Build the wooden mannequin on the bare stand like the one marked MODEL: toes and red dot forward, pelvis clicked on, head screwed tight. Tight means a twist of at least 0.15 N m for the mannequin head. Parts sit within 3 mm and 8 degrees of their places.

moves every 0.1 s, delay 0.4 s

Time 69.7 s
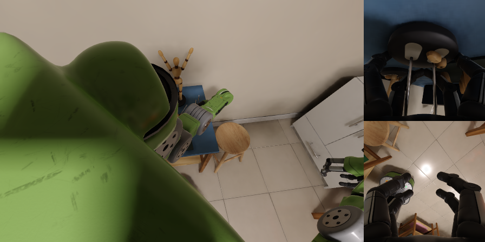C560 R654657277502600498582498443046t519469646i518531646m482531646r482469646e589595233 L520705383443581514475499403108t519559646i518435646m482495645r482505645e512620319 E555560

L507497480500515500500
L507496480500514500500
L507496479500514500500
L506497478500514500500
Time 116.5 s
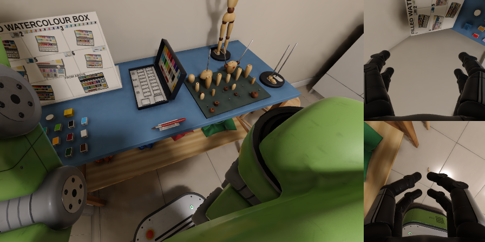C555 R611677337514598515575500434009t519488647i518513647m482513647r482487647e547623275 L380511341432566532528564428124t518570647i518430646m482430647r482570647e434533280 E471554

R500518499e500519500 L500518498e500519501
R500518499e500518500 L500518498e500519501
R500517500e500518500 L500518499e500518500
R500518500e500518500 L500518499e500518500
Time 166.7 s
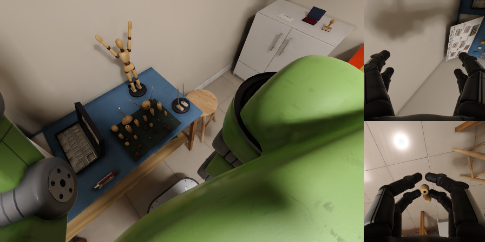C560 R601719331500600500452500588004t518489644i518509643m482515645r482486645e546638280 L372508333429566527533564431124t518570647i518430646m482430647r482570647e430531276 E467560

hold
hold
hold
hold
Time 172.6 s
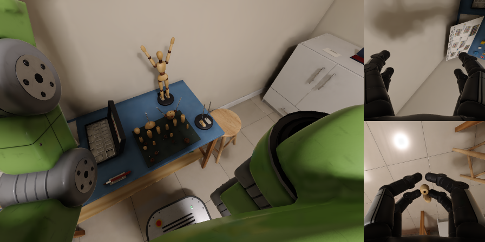C556 R618718309500600500470500595004t518489644i518509643m482515645r482486645e553639270 L393510354436566539520564426124t518570647i518430646m482430647r482570647e439532287 E477556

R500430499
R500430499
R500429500
R499431501499498501500
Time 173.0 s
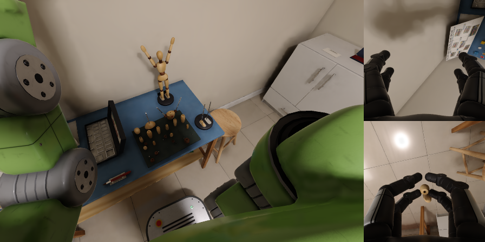C556 R618696309501600501470500595004t518489644i518509643m482515645r482486645e551635268 L393510354436566539520564426124t518570647i518430646m482430647r482570647e439532287 E477556

R494444506499487501500
R488460512500474501500
R481477519500464501500
R477489524500458500500
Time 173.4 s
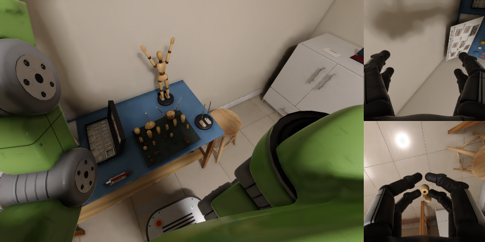C556 R618667309501600501470500595004t518489644i518509643m482515645r482486645e554626270 L393510354435566539520564426124t518570647i518430646m482430647r482570647e439532287 E477556

R475497527500456500500e494496504
R475499527501455500500e495500505
R475501527501456499500e495502505
R475502527502456499500e495504505
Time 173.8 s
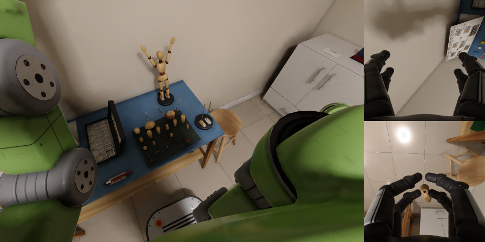C556 R613650314500600501441500581004t518489644i518509643m482515645r482486645e554613272 L393510354436566539520564426124t518570647i518430646m482430647r482570647e440532287 E477556

R475503527502456499500e496503506
R476502527501456499500e497500506
R476501527501455498500
R475502527501455498500
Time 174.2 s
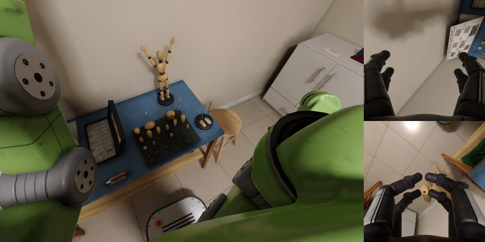C556 R603649325501600501405501531004t518489644i518509643m482515645r482486645e552612273 L393509354436566539520564426124t518570647i518430646m482430647r482570647e440532287 E477556

R475501527501456498500
R475500526501456498500
R474499526501456498500
R474498526500456498500
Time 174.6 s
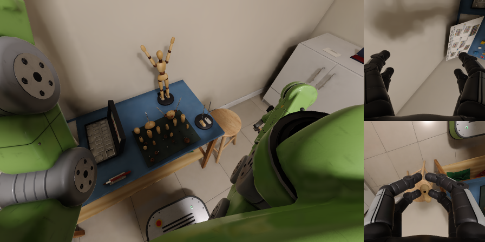C556 R593650337502600503405502468004t518489644i518509643m482515645r482486645e550612276 L393509354436566539520564426124t518570647i518430646m482430647r482570647e440532287 E477556

R473495525500456498500
R473493524500456498500
R472491523499456499500
R472490522499456499500
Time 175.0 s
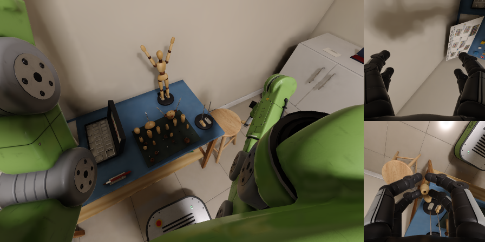C556 R583651348502600504443505418004t518489644i518509643m482515645r482486645e549610280 L393509354436566539520564426124t518570647i518430646m482430647r482570647e440532287 E477556

R472488521499456499500
R472487520499456500500
R471485519499456500500
R470484518499456500500
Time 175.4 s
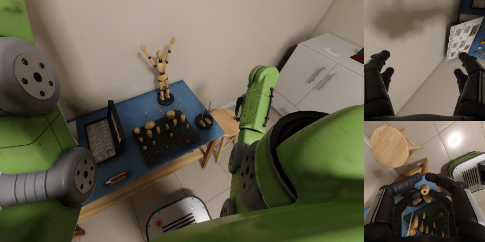C556 R572649359502600504503503400004t518489644i518509643m482515645r482486645e548605286 L393509354436566539520564426124t518570647i518430646m482430647r482570647e440532287 E477556

R470484517499455500500
R470484517499455500500
R470486516499456501500
R470487516499457501500
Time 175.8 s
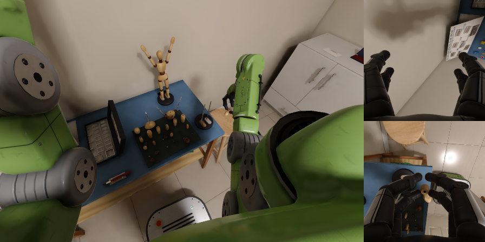C556 R560644368501600502561501421004t518489644i518509643m482515645r482486645e546600293 L393509354436566539520564426124t518570647i518430646m482430647r482570647e440532286 E477556

R470491515500458501500
R473496513500462500500
R482503508500472500500
R491508504501483501500
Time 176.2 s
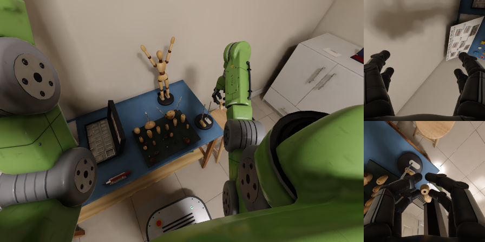C556 R548638375501600500596499473004t518489644i518509643m482515645r482486645e543593300 L393509354436566539520564426124t518570647i518430646m482430647r482570647e440532286 E477556

R497507500501492501500
hold
hold
hold
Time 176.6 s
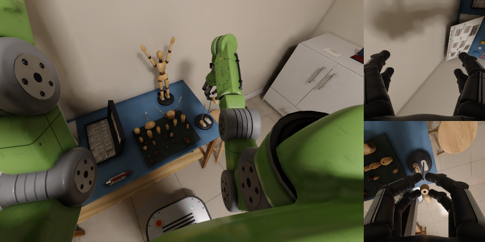C556 R538637381501600499597500525004t518489644i518509643m482515645r482486645e539588305 L393509354436566539520564426124t518570647i518430646m482430647r482570647e440532286 E477556

hold
hold
R499499498
hold
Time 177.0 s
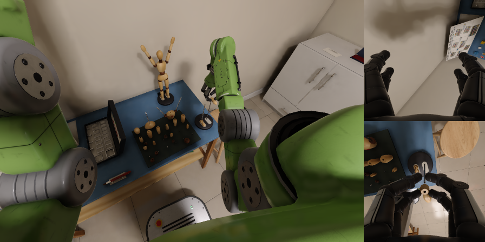C556 R537639382500600500595500532004t518489644i518509643m482515645r482486645e539589305 L393509354436566539520564426124t518570647i518430646m482430647r482570647e440532286 E477556

hold
hold
hold
hold
hold
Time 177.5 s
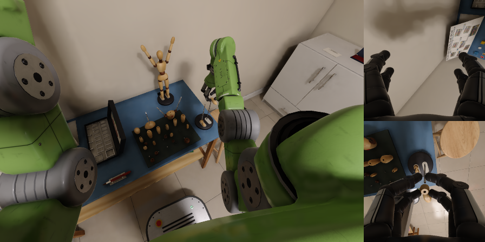C556 R537639381500600500595500532004t518489644i518509643m482515645r482486645e539589305 L393509354436566539520564426124t518570647i518430646m482430647r482570647e440532286 E477556

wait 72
R499503501499502499500
R499507503499504499500
R499509502
R500508499500502500500
R500507497
R500506497
